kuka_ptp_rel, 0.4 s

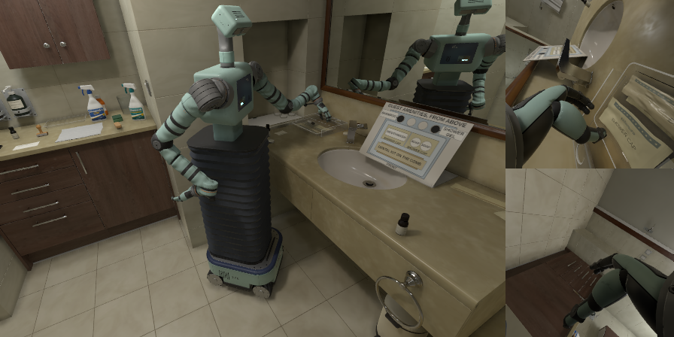R joints -53 12 -14 102 72 -153 161, -211 -230 294, -71 62 -34, -60 -78 -18, 81, tips 13 -10 103, 18 89 104, 3 90 105. L joints 31 27 71 64 65 -119 -66, 408 606 426, 20 19 -96, -74 67 -3, 38, tips 13 -14 104, 18 -65 105, 4 -65 105. Torso joints 345. Base. Camera 500 -1105 1028, -30 81 -50, 95 31 -6

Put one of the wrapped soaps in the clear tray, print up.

R: PTP_REL {A1 0.04, A2 -0.04, A3 0.02, A4 -0.04, A5 0.03, A6 -0.08, A7 0.04}
L: PTP_REL {A1 -3.71, A2 -3.50, A3 2.12, A4 8.04, A5 3.00, A6 4.42, A7 -8.21}
L: GRIP(37.9)
